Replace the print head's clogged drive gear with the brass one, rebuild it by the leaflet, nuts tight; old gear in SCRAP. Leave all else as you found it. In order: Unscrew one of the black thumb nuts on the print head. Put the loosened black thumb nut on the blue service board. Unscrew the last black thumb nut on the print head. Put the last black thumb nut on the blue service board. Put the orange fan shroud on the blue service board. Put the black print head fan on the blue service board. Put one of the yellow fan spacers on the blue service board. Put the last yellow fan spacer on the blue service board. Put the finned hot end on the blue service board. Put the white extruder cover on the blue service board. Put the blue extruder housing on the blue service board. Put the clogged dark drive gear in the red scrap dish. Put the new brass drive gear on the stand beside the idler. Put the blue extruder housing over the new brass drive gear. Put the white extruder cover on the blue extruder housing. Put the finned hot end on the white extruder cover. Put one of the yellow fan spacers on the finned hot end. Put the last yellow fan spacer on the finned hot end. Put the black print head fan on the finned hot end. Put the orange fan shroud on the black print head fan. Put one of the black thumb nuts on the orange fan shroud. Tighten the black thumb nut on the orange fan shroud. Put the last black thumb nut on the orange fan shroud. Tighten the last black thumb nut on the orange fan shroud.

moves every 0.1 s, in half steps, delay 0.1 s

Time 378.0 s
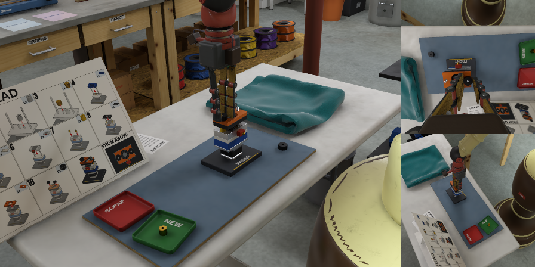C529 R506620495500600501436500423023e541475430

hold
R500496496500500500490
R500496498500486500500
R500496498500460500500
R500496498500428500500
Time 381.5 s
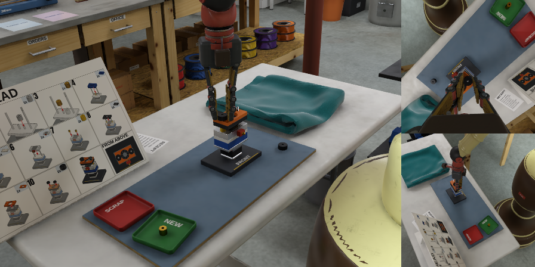C529 R506619496500600501401500487023e541475430

hold
R500494498500500502510
hold
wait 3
R502496496500500500500
R502498496500504500500
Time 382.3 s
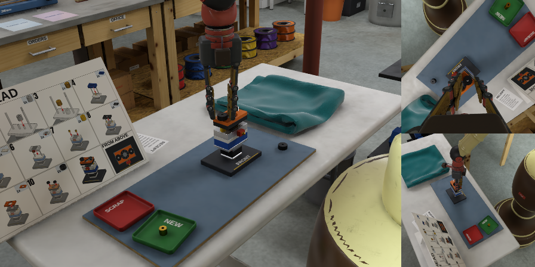C529 R506619496499600500401499487033e542475430

R500498498500526500500
R500498498500556500500
R500496498500588500500
R500496496500610500500
R500496498500620500500
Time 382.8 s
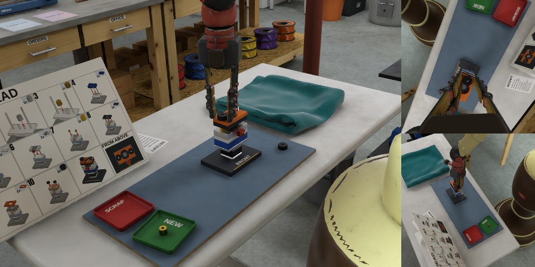C529 R505619496499600501410499544033e542475430

R502496498498622500500
R502496498498622500500
R502496498500622500500
R500498498500622500500
R500496496500622500500
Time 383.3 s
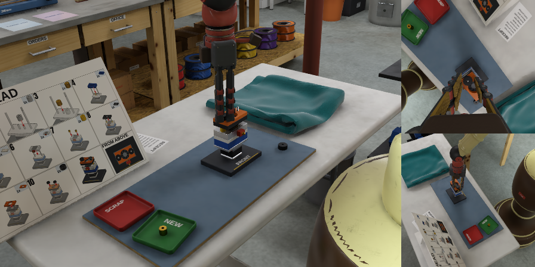C529 R506619496499600500498500600033e542475431

R500496496500622500500
R500496498500622500500
R502496498498622500500
R502496498498622500500
R502496498500622500500
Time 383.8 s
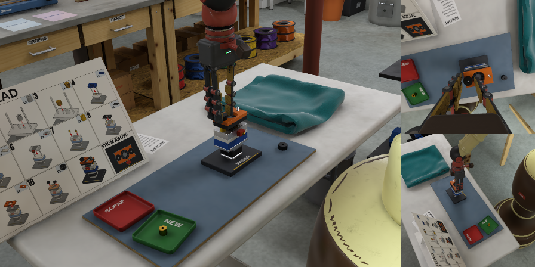C529 R506619496499600500588500547033e542475431

R500496496500622500500
R500496496500624500500
R500496496498624500500
R500496496500622500500
R500496498500622500500
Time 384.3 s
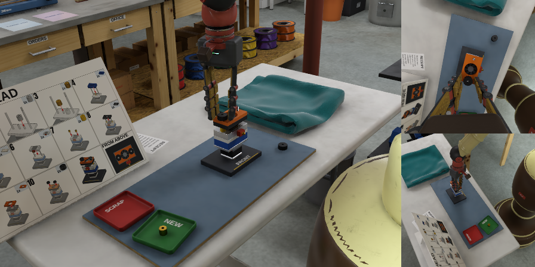C529 R506619496500600500581500442033e542475430

R500496498500622500500
R500496498500622500500
R500496496500622500500
R500496496500622500500
R500496498500622500500
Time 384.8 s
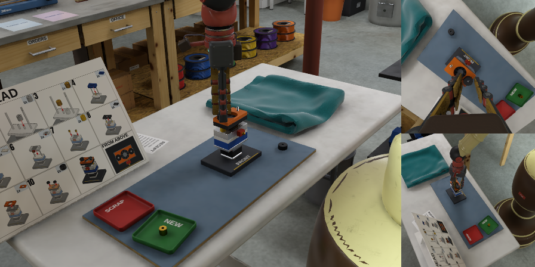C529 R506619495500600500484500401033e542475430

R500496498500614500500
R500496498500574500500
hold
hold
hold
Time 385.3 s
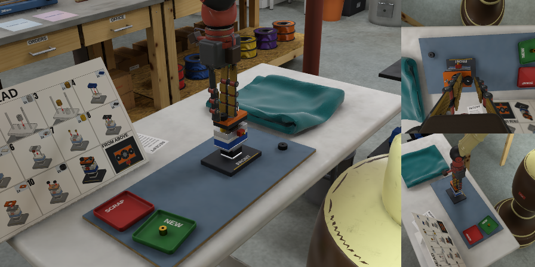C529 R506619496500600500435500424033e542475430

R500498496500500500486
hold
hold
hold
hold
hold
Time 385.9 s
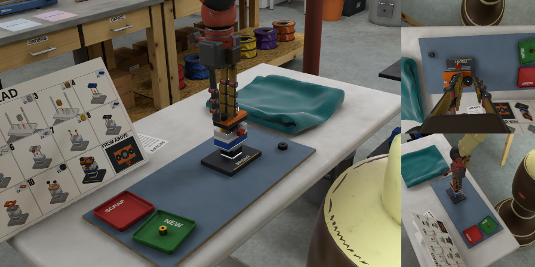C529 R506619495500600500435500424024e541475430

hold
hold
R500496498502486500494
R500496498502460500500
R500496498502428500500
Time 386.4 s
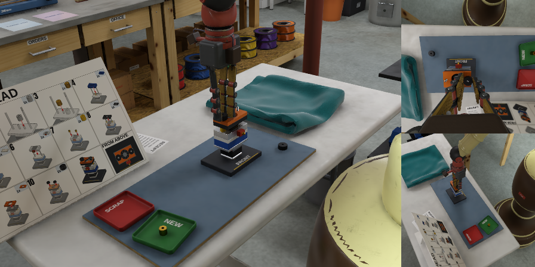C529 R506619495500600500445500416023e541475430

R500496498502400500500
R500496498502384500500
R500496498502378500500
R500496498502378500500
R500496498502378500500
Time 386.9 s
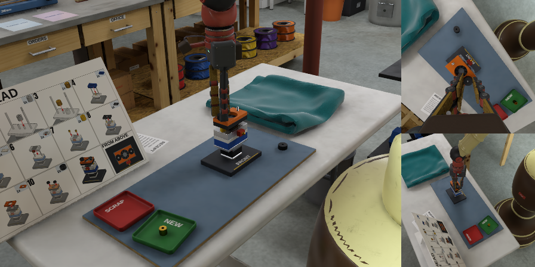C529 R506619495500600500541500409023e541475430

R500496498502378500500
R500496498502378502500
R500496498502378502500
R500496498502376500500
R500496498502376500500
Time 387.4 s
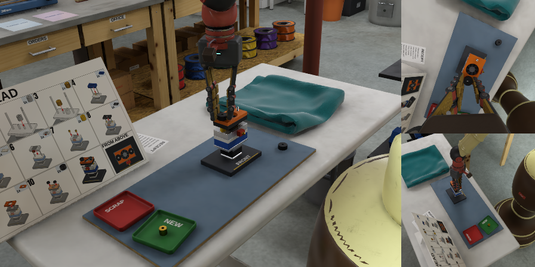C529 R506619495500600500600500496023e542475430

R500496498500378500500
R500496498500378500500
R500496498502378500500
R500496498502378502500
R500496498502378500500
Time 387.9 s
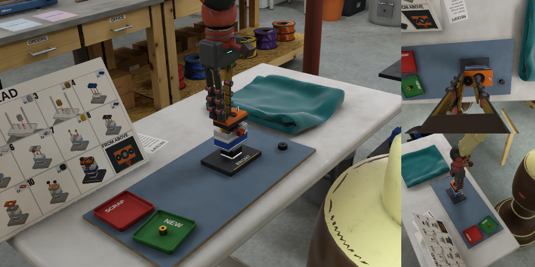C529 R506619496499600501548500587023e542475430

R500496498500378500500
R500496498500376500500
R500496498502376500500
R500496498502378500500
R500496498502378500500
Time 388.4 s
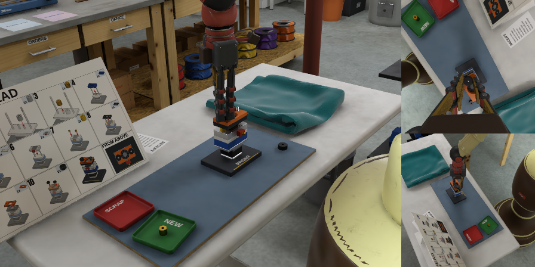C529 R506619496500600500443500582023e542475430

R500496498502378500500
R500496498502378502500
R500496498502378502500
R500496498502404502500
R500496498502450500500
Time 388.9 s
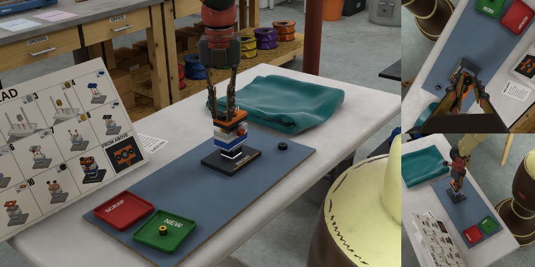C529 R506619496500600500400500493023e542476430

hold
hold
R500496498500500502510
Re494496508
R500496498502500500500
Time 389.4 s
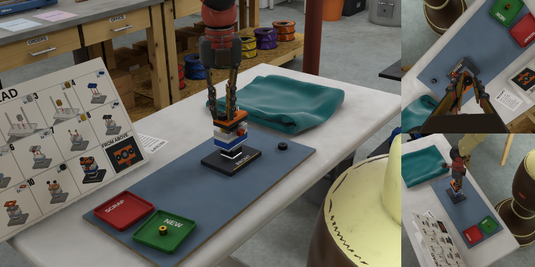C529 R506619496499600500401499487024e542475431

hold
hold
hold
R502496496500506500500
R500496496500528500500
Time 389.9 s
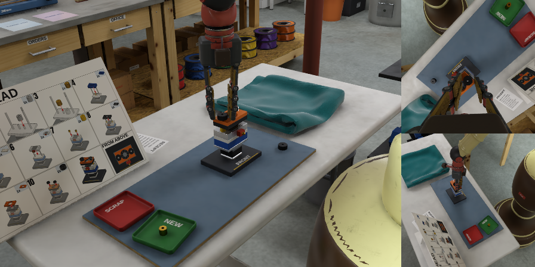C529 R506619496499600501401500488033e541475430

R500498498500556500500
R500498498500586500500
R500498498500608500500
R500496498500620500500
R502496498500622500500
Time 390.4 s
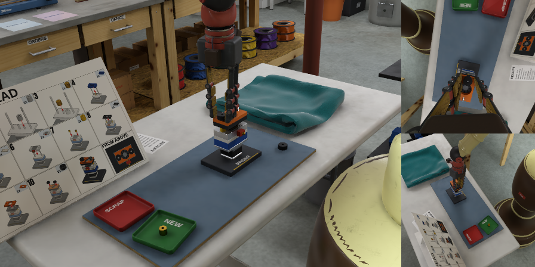C529 R505619496500600501421499562033e541475430

R502496498500622502500
R500496498500622502500
R500496498498624500500
R500496496498622500500
R502496498500622500500
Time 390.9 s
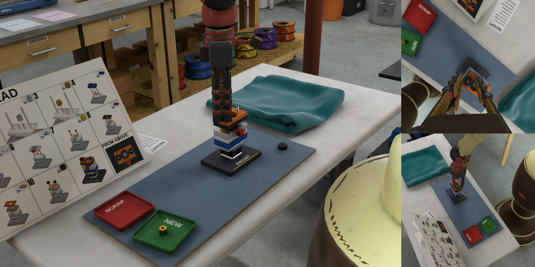C529 R506619496499600500520500598033e542475431

R502496498500622500500
R502496496498622500500
R500496496498622500500
R500496498500622500500
R500496498500622500500
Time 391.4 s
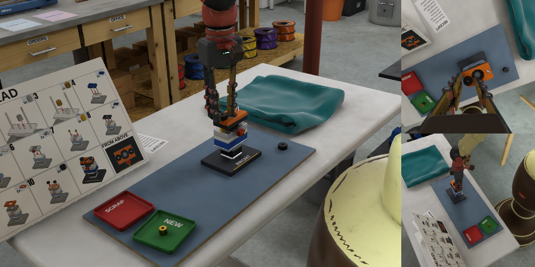C529 R506619496499600500596500526033e542475430

R500496496500624500500
R500496496500624500500
R500496496500622500500
R500496496500622500500
R500496498500622502500
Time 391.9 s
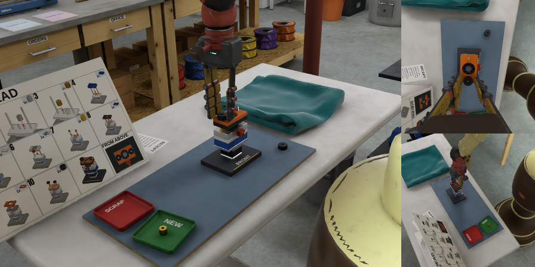C529 R506619495500600501567501425033e541475430

R500496498500622502500
R502496498498622500500
R500496496498622500500
R500496498500622500500
R500496496500614500500
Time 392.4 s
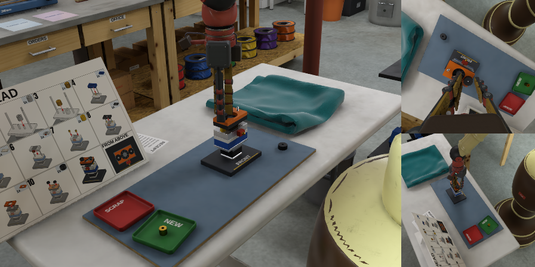C529 R506619496499600500463500407033e542475430

R500496498500574500500
hold
hold
R500496496500500500500
hold
hold
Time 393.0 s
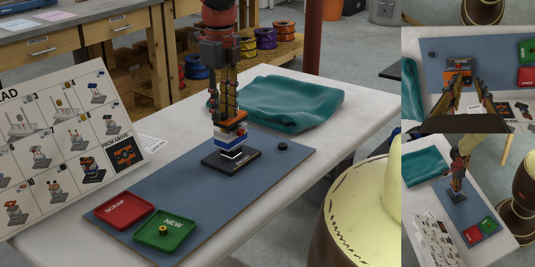C529 R506619495499600500435500424033e542475430

R500498498502500500486
hold
hold
hold
hold
hold
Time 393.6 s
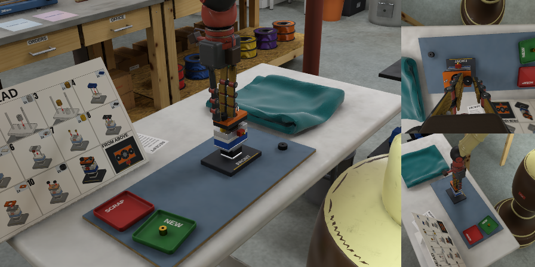C529 R505619496499600501435500424024e542475430

hold
R502496496500500500494
R502496496500494500500
R502496496500472500500
R502496498500446500500
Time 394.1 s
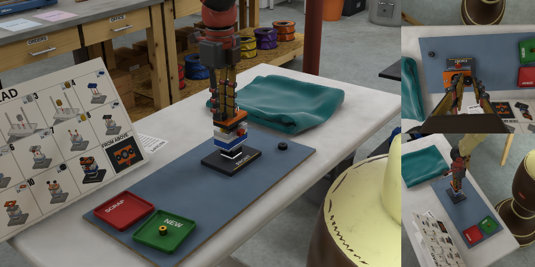C529 R505619496499600501438500422023e542475430

R502496498500414500500
R502496498500390500500
R502496498502378500500
R502496498502376500500
R502496498502376500500
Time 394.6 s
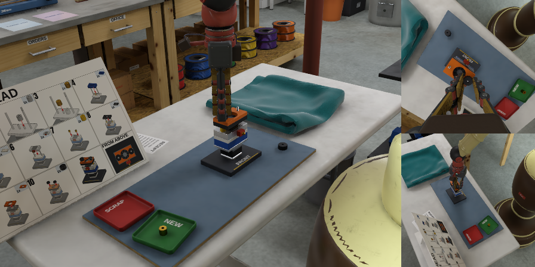C529 R506619495499600500520500402023e542475430

R502496498502378500500
R502496500502378500500
R502496500502376500500
R502496500502376500500
R502496500502378500500
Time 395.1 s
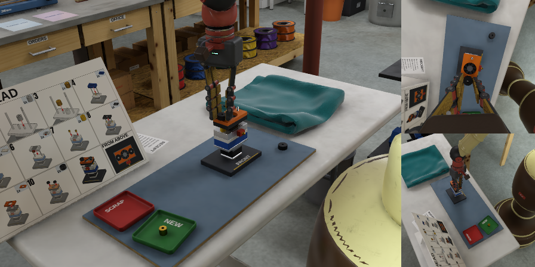C529 R506619495500600500597500474023e542475430

R500496500502378500500
R500496500502376502500
R500496500502376502500
R500496500502378502500
R500494500502378500500
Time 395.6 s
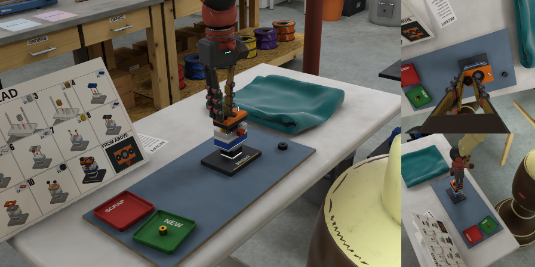C529 R506619495500600500566500575023e542475430

R500494500502378500500
R498494498502376502500
R498494498502376502500
R498494498502378500500
R498494498502378500500
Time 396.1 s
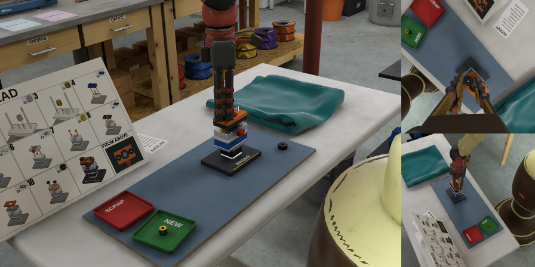C529 R506619496500600500463500593023e542476430

R498494498502378502500
R500494496502378502500
R500494496502378502500
R500494496502384502500
R500494496502426500500
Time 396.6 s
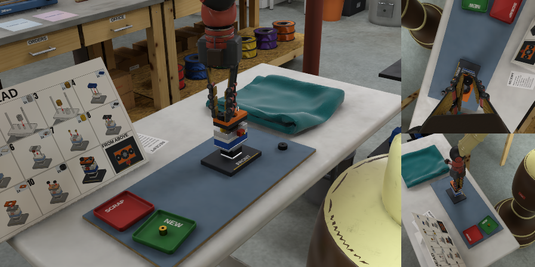C529 R506619496500600500400500509023e542475430

R500494496502472500500
hold
hold
R500494498500500502510
hold
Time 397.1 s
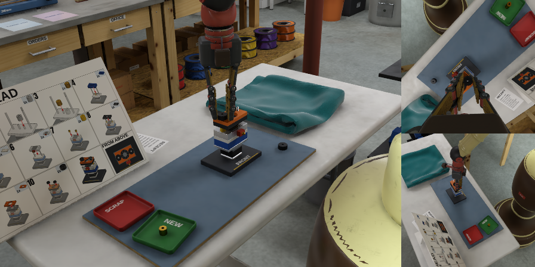C529 R506619496500600501401500487023e542475430

hold
R500494498500500500500
hold
hold
R502498496500504500500
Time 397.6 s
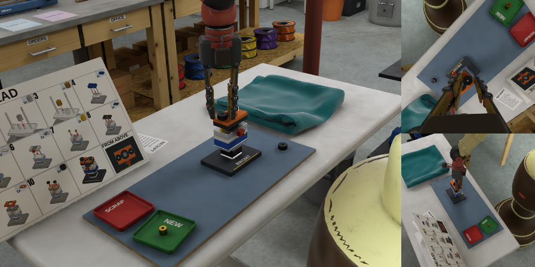C529 R505619496499600501401499487033e542475430

R502498496500528500500
R500496496500556500500
R500496498500586500500
R500496498500608500500
R502496498500620500500
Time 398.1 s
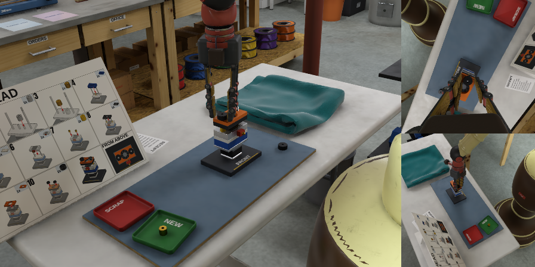C529 R506619496500600501410499543033e542475430

R500496498500622500500
R500496498498622500500
R500498498498624502500
R502498498500624500500
R502496496500622500500
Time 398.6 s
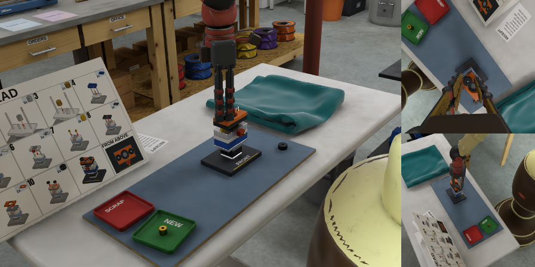C529 R506619496499600500499500600033e542475430

R500494496500622500500
R502496498500622500500
R502498498498622500500
R500498498498622500500
R500496496500622500500
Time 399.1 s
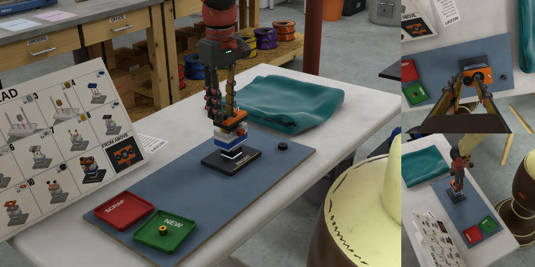C529 R506619496499600500589500546033e542476430

R500494496500622500500
R500494496500622500500
R500496498500622500500
R500498496500622500500
R500498496500624500500
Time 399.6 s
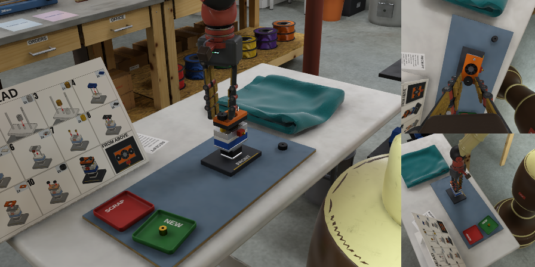C529 R506619496500600501582501442033e542475430

R500496496500624500500
R500496498500622502500
R500496498500622502500
R502496496500622500500
R500496496498622500500
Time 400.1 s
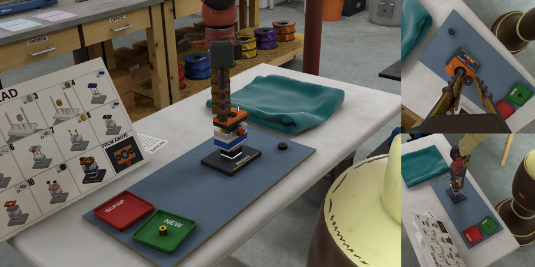C529 R506619496499600501484501401033e542475430

R500496498500614500500
R500496498500574500500
hold
R500496498500504500500
hold
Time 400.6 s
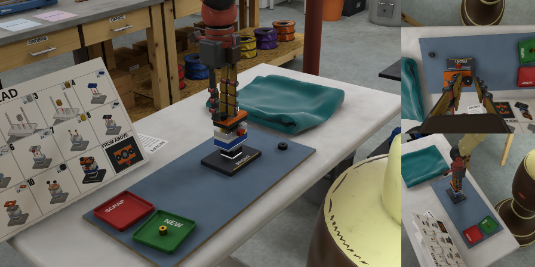C529 R506619496499600500435500424033e542475430

R500498498500500500485
Re491496509
hold
hold
hold
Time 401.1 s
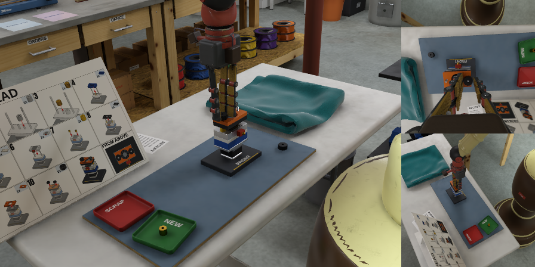C529 R505619496499600500435500424024e541475430

hold
hold
R502496498502500500494
R502496498502496500500
R502496498500472500500
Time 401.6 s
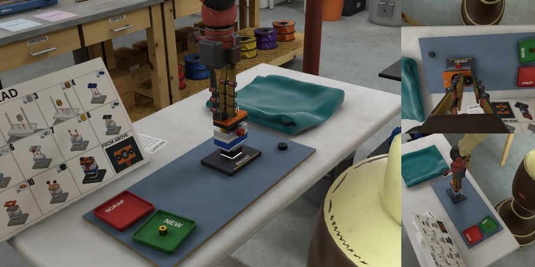C529 R505619496499600501436500423023e542475430

R502496498500444500500
R502496498500412500500
R502496498502390500500
R502496498502380500500
R502496498502378500500
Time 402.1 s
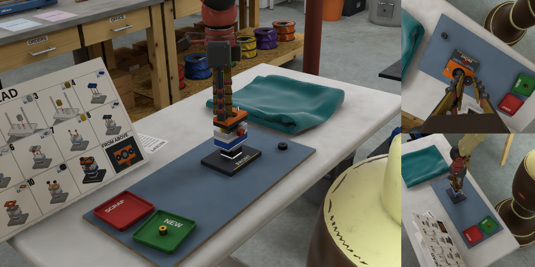C529 R505619495499600500509500400023e542475430

R502496498502376500500
R502496498502376500500
R502496500502376500500
R502496500502376500500
R502496500502376500500
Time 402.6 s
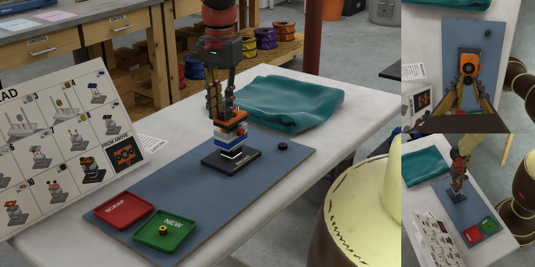C529 R506619495499600500593500463023e542475430

R502496500502376500500
R502496500502376500500
R500496500502376500500
R500496500502376502500
R500496500502378502500
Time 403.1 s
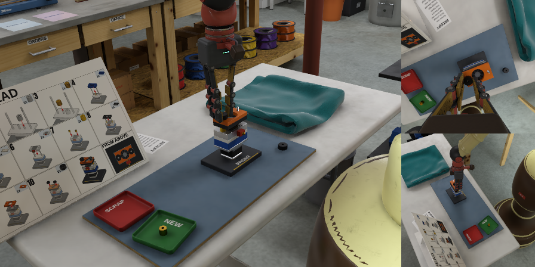C529 R506619495500600500574500567023e542475430

R500496500502378502500
R500494500502376500500
R500494500502376500500
R498494498502378500500
R498494498502378500500
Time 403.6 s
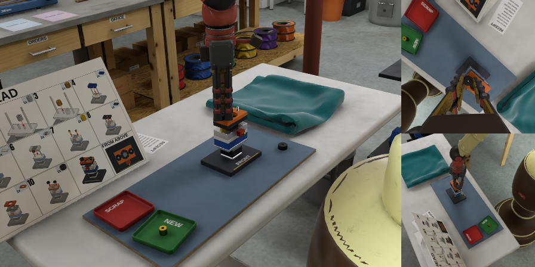C529 R506619496500600500473500596023e542475430

R498494498502378500500
R500494498502378502500
R500494498502378502500
R500494498502376502500
R500494496502384500500
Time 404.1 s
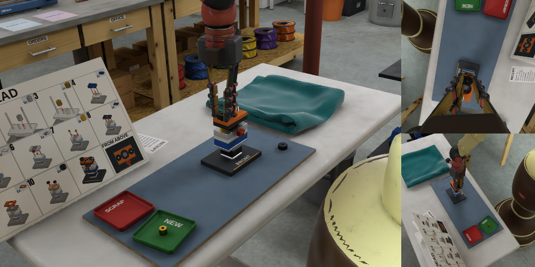C529 R506619496500600500402500519023e542475430

R500494496502426500500
R500494496502472502500
hold
Re491500511
hold
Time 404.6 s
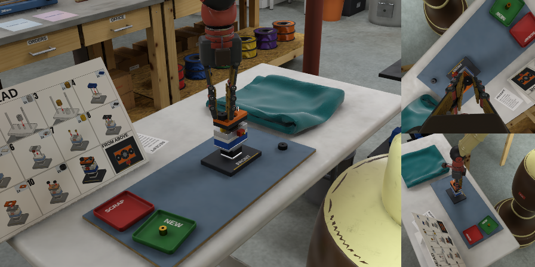C529 R506619496500600501401500487023e542475430

hold
R500494498500500500510
hold
hold
hold
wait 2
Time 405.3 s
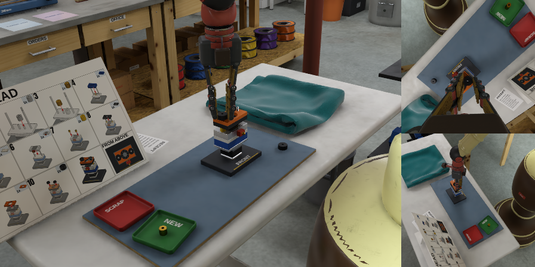C529 R505619496500600501401500487027e541475430

hold
hold
R502498496500504500500
R502498496500528500500
R500496496500556500500
